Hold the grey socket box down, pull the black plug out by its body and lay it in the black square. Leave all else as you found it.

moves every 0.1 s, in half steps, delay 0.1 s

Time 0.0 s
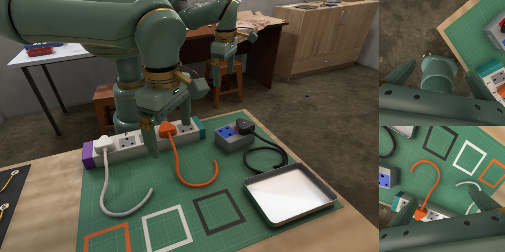C536 R482571338500600500449500414110e411501343 L521577426499600501449500414110e485532487

hold
R500498500 L500498500
Re498506496 Le497512495
Re496512492 Le494520492
Re496514492 L499500502e492524491
R500498500 Le495514493
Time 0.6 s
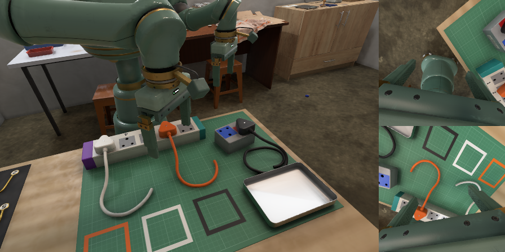C536 R482571338500600501449500414110e411503342 L521578426499600501449500414110e485534486

hold
hold
hold
hold
R500498500 L500502500
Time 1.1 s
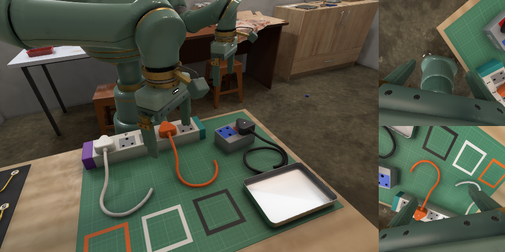C536 R482571337500600500449500414110e411504341 L521577426499600501449500414110e484536486

Re500504497 L500508500e500508500
Re498508493 L499516502e498518499
R499498502e498514490 L499524502e498528499
Re496518489 L500530500e498534499
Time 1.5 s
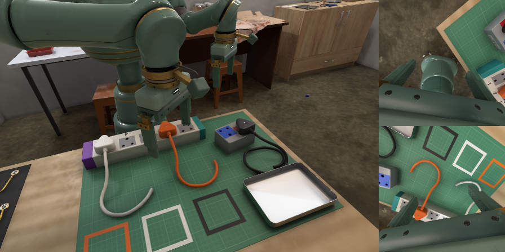C536 R482571338500600501449500414110e410504341 L521579426499600501449500414110e484538486

Re498520487 L500536500e500540497
Re499520486 L500538500e500542497
Re499522486 L499538502e498542499
Re500522487 L499536502e498542499
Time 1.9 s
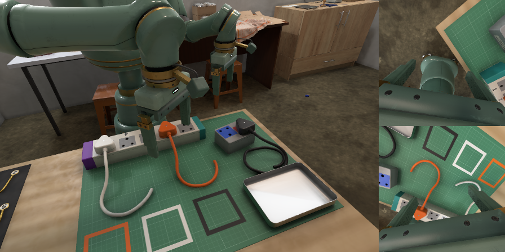C536 R482570337500600500449500414110e410508338 L521587426499600501449500414110e484545485

R500500500e499520489 L500532500e501538498
R500502500e501516490 L500528500e501530498
Re501512493 L500520500e500522500
Le512512508
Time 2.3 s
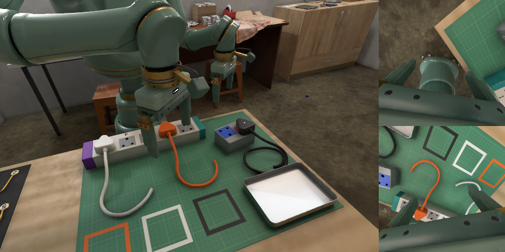C536 R482571337500600500449500414110e410512336 L521594426499600501449500414110e484553485

hold
Le515498510
hold
hold
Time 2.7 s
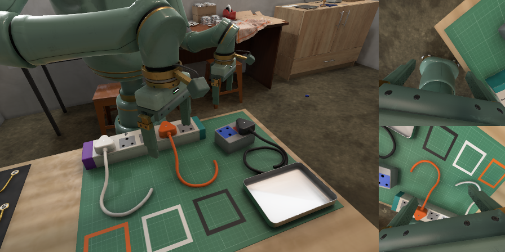C536 R482571337500600500449500414110e410513335 L521595426500600501449500414110e486555486

hold
R508502509500500500495 L499500492497502497485
R519504518502500501490 L500498482491506492471
R534506528500502503500 L500494469483510489500
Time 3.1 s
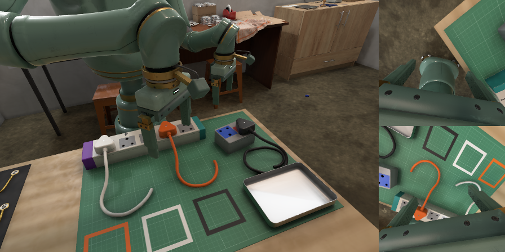C536 R482571338500600501449500414105e410513335 L521595425500600500449500414108e487555487

R549510538502502504495 L499490455477512483485
R556512545502502504500 L500488445473514480500
R559512548503502503495 L498486441471516478485
R560512550503502503500 L498484441470516477500
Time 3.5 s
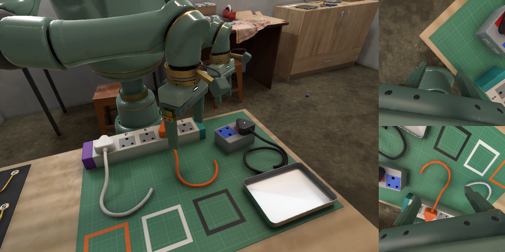C536 R492573345497600502448500414095e421516338 L521593416510598485442494419066e490555490

R560512550502502504495 L498484441470516477486
R560512550502502504500 L498484441470516477500
R562510550502502504495 L499482439470518477485
R561512549 L496482439470518477500
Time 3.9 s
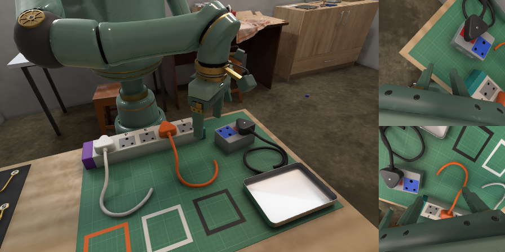C536 R504576355494600504447500415085e436519344 L521590404523590464432488428037e493555493

R561512549502502501494 L496482439471516478487
R560512550503502503500 L495482441468516479500
R558512549503502503500 L497482442468516479492
R557512548502502504500 L497482445471516478500
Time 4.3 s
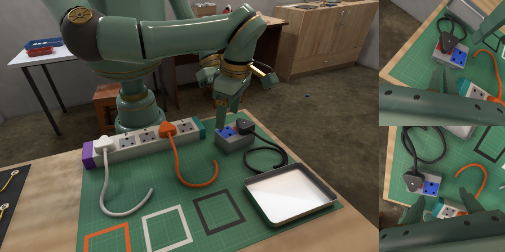C536 R517578365491599506446500416074e450519354 L520587391530577443422486439008e495554494

R552510544 L494482448474516481500
R543506533502502501500 L494486461479512485500e512494495
R526504522500502500497 L495490475485508490500
R512502510 L498492487492504494500
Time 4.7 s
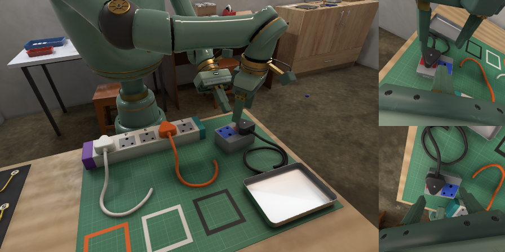C536 R528581374488599507445500417074e462518365 L519584381532561428414487450000e498553493

hold
hold
L500500500
hold
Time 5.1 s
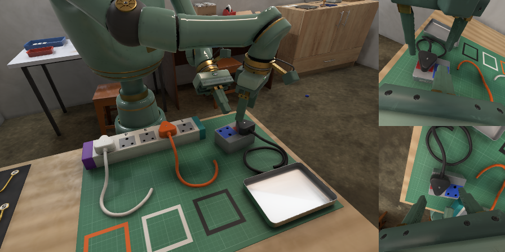C536 R530581375489599507444500417071e464517367 L519583379533557425413487452000e498553493

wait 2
R500506500 L501506496
R500512500 L506516490
R499524502 L510528482500498500500
R500532503 L514536478
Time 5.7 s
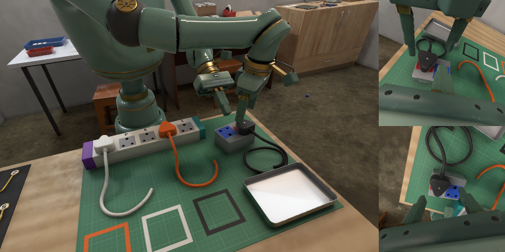C536 R530582375488599507444499417071e464518368 L519585378533557425413487452000e498552491

R500536500500498500500 L511536481500498500500
R500534500 L507532485
R500534500 L504528493
R499532502 L500522497
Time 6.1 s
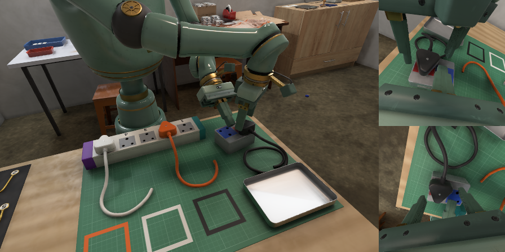C536 R530589375488599507445500416071e465520371 L522592374534557425414487451000e497551486

R499524502 L499514502
R500516500
R501508498 L499512502
hold
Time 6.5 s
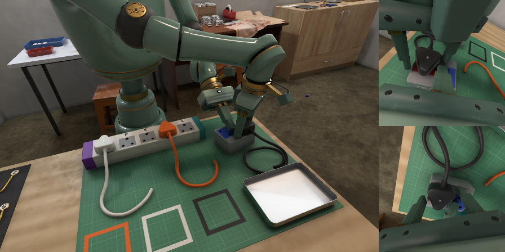C536 R530595375488599507445500416071e466521374 L522594373534556425414487451000e496551485

hold
R500500500500500500460
R500502500502500501460
R500502500502500501460
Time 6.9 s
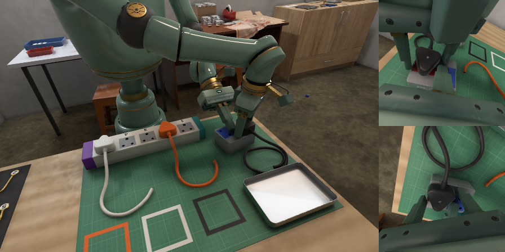C536 R530595375488599507445499416054e466521374 L522594373534556425414488451000e496551485

R502502501501500498490
R502502501501500498490
R502502501500500500490
hold
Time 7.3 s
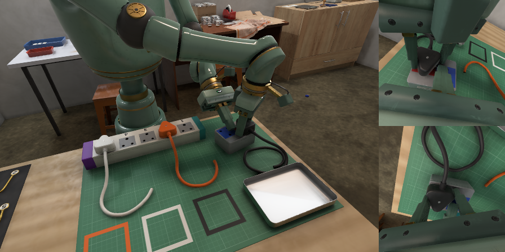C536 R530595375489599507445500416050e466521374 L522594373534556425414488451000e496551485

hold
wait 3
R502498501 L499522502
R502492501 L499528502
R502486501 L499532502
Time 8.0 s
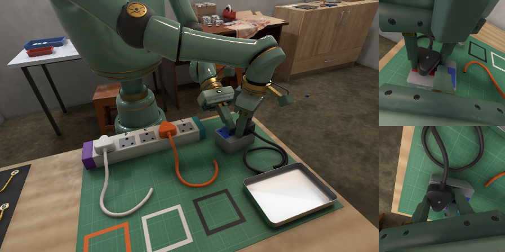C536 R530595375488599507445499416050e466521375 L522594373535555424414487451000e496551485

R502480501503500500500 L499534502
R504476501
R504472501
R506470502
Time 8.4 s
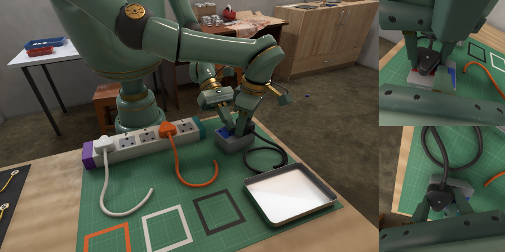C536 R529594375489599507445499417051e466521374 L522594373535554424413488452000e495552486

R506468502
hold
hold
hold
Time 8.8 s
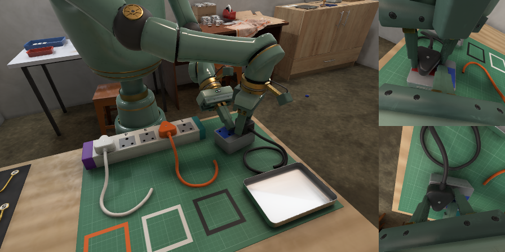C536 R529594375489599507444500417051e465521373 L521593373535554423413487452000e495552486

R509484502
R507492504
R506498502
R506500502
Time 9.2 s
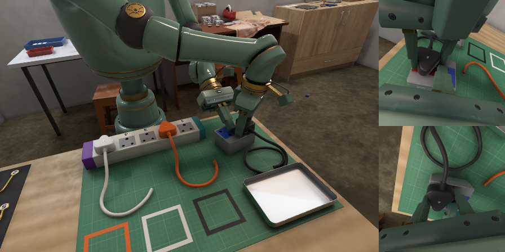C536 R529595375488599507445499416051e466521374 L522594373535554424414487451000e495552486

hold
hold
hold
R503494503 L502536504
R502490501 L505538504
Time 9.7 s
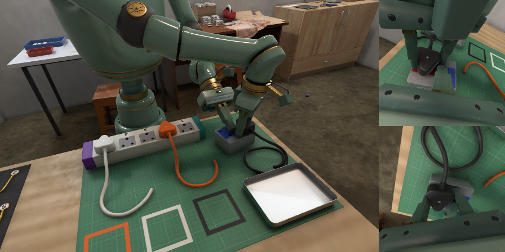C536 R529595375488599507445499416050e467521375 L522594373535554424413488451000e495551485

R502486501
R502480501
R503476503
R503474503
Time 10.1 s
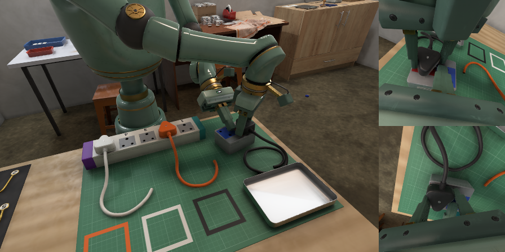C536 R529595375489599507445500417050e466521374 L522594373535554423413487452000e495552486

R503472503
R503470503502500501500 L506540505
hold
hold
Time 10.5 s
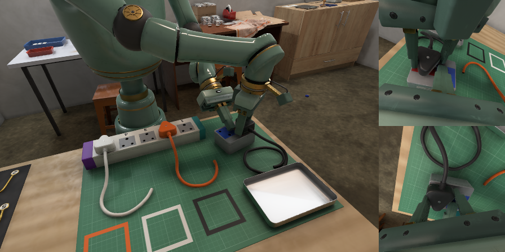C536 R529594375489599507444500417051e465521372 L521594373534554423413487452000e495552486

hold
R507484501
R507494501
R506500502 L506530505
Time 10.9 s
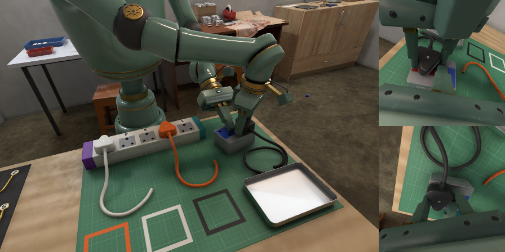C536 R529594375488599507445500417050e465521373 L522594373534554423413487452000e495552486

R503500503 L502518504
L502508504506502505500
R502500501 L502500504502508507500
L502498504499514510500
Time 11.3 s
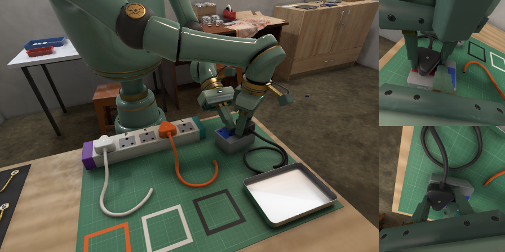C536 R529594375488599507445499417050e466521374 L522594373532556424413486453000e496551486

L503500505495516512500
L505506504496512507500
L500512503
R500500500 L500514503
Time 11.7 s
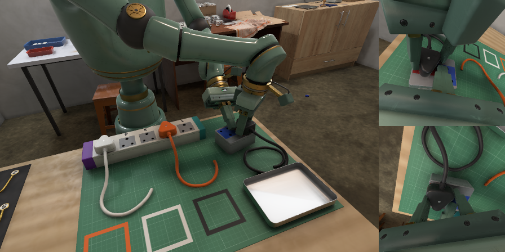C536 R530594375488599507445500417050e466521374 L522594374522555419410480462000e503549488

hold
hold
R502496501 L504524501
R502492501 L507532501
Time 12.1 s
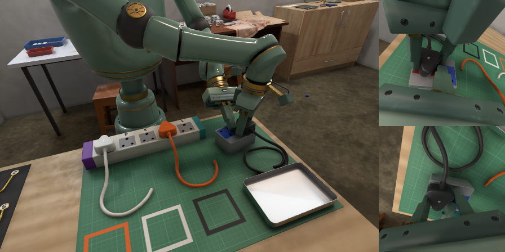C536 R530594375488599507445500417050e466521374 L522594374522554419410480462000e504548488

R502488501 L510536501
R502484501 L510538501
R502480501
R503478503
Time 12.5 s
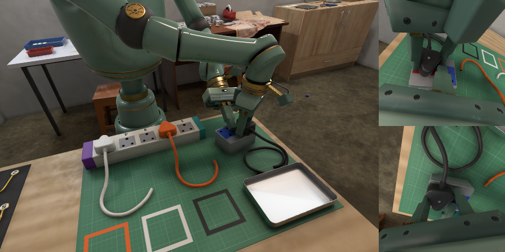C536 R530594375489599507444500417050e466521374 L522594374522553418410479463000e503549489

R502476504
R502474504
hold
R503474503
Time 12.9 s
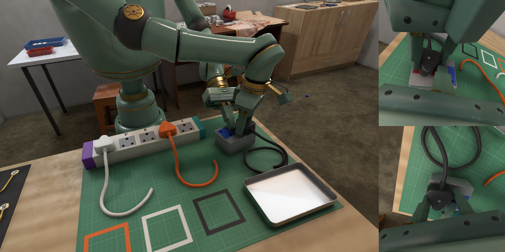C536 R529594375489599507444500417051e465521373 L522594374521553418409479463000e503549489

hold
R503474503
R505474504
hold
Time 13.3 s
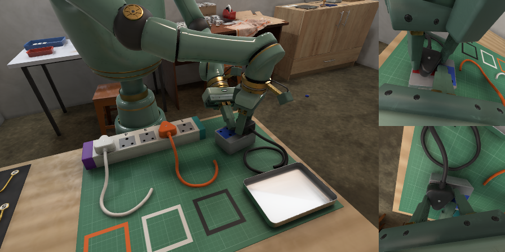C536 R529593375489599507444500417051e465521373 L522594373521552418409479463000e503549489

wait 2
R507476504
R510476503 L510542503
L509542502
R510476503
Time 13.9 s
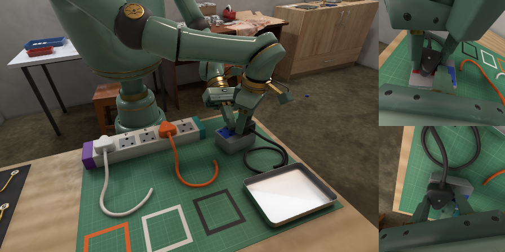C536 R529593375488599507444499417050e466521373 L522594373522552418409479463000e503549489

R512476505 L506540502
hold
hold
R510474506
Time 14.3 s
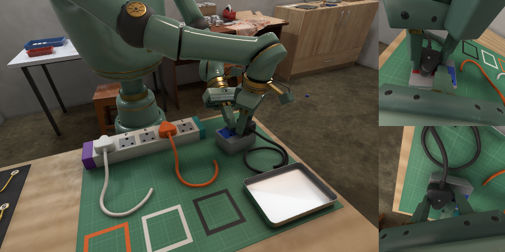C536 R530593375488599507445499417050e467520374 L523594373522552418409480463000e503549488

R509470505
R509470505
R507470504
R506474505
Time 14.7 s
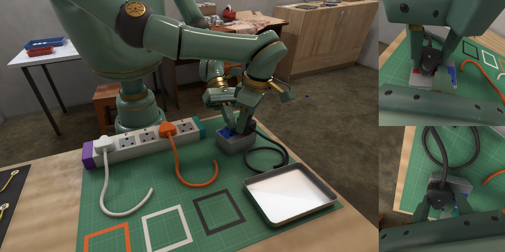C536 R530592375488599507445499417050e466520374 L523594373522552418409480463000e503549488

R505474504
hold
hold
R505474504
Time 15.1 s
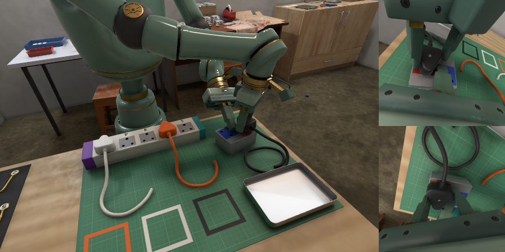C536 R530591375488599507445499417050e465521372 L523594373522552418409480463000e503549488

R507470504
R507468504
R507466504
R507464504 L506542505
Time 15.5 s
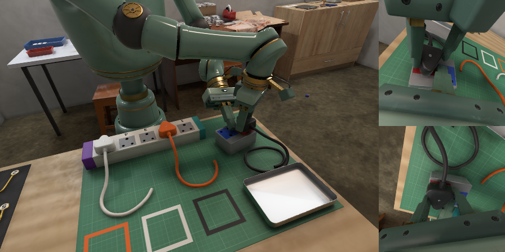C536 R529591375488599507444499417050e465520372 L522593373522552418409480463000e503549488

R506462502 L506544505510498503500
R506458502
R506444500 L503538505
R502468494
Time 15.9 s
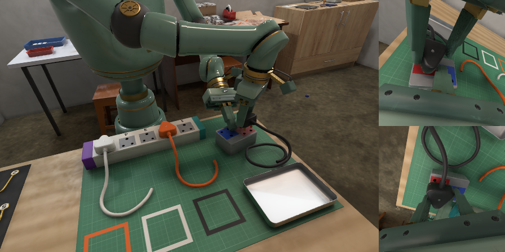C536 R530585375489599507445500416050e465519370 L523594373522552418410480463000e503548488

R504500495
R501522498
R501516498
hold
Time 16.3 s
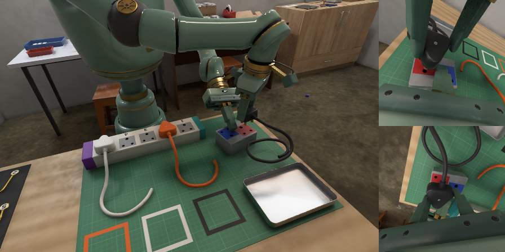C536 R529583375488599508445500417050e465519369 L523594373522552418410480463000e503549488

hold
hold
R505502497
hold
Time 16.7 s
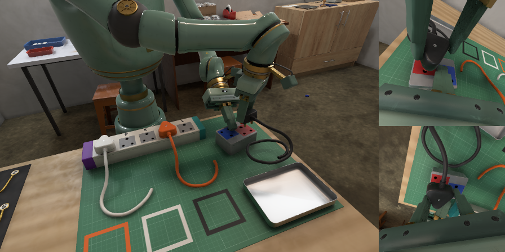C536 R529584375488599508445500417050e464519369 L523594373522552418410480462000e503549488

R505502497
hold
hold
R503492497
R501480493 L503536505
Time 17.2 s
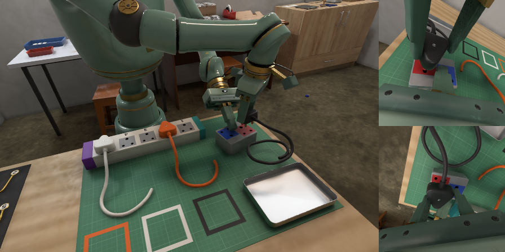C536 R530584375489599508445500417050e465519370 L523594373522552418410480462000e503549488

R496468481497502497500 L503526505
R488462464494502498500 L502514507
R478466439493504496500 L498492514e515496513
R468472420493506496500 L495470525e519498527
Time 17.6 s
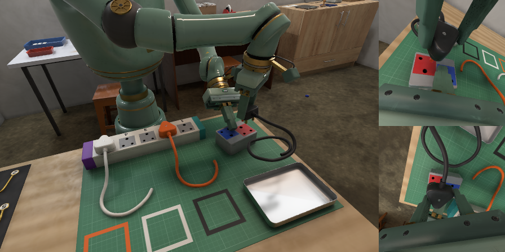C536 R529578371490599506444499417050e462518365 L523594373522554419410480462000e503549488

R458482407493510496500 L491448539e519500545
R455490402494512498500 L492442556e521502562
R454496396494512498500 L502440572
R454500396496512499500 L511442583500500500540
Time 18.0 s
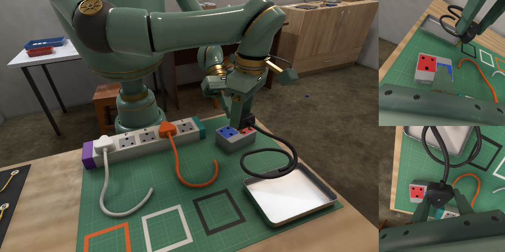C536 R521574353493600501439497421050e452516354 L522585381522556420410480461000e507549497

R454500396496512499500 L518446581500500500540
R455502399496514499500 L519452571500500500540
R458512407496512499500 L514466548500500500540
R462528418498510499500 L508480531500500500540
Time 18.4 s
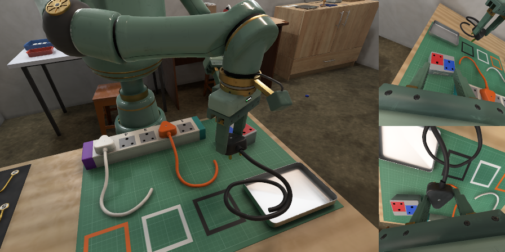C536 R511574332493600499432495427050e444515347 L525574397522556420410480461053e513547513

R472552440500508500500 L504492514500500500530
R481570460502506501500
R491578479
R496574492500500500500
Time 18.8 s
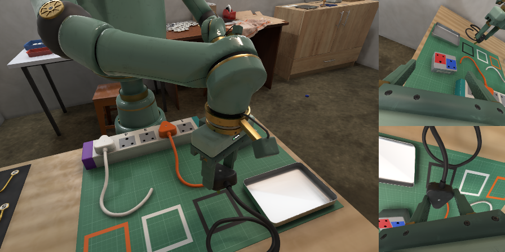C536 R505584318493600501428495431050e444516347 L526572401522556420410480461110e514546517

R498560499
R500544500
R502526501
R503514503
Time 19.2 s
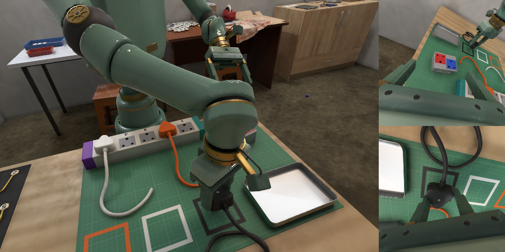C536 R504597317493600501427496431050e450518353 L526572401522556420410480461110e514546517

R500508503
hold
hold
hold
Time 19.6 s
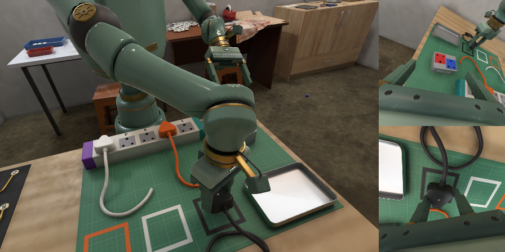C536 R504597317493600501428495431050e452518354 L526572401522556420410480461110e514546517

R500510503500500500532
R500508503
hold
hold
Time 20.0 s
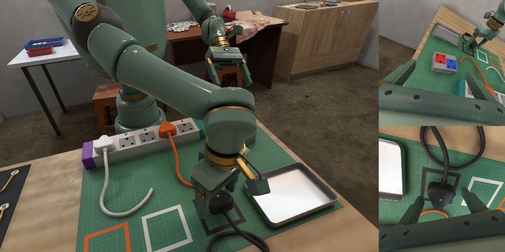C536 R505599317493600501428496431082e452518355 L527572401522556420410480461110e514546517

R499498502
hold
R500496500
R500484500
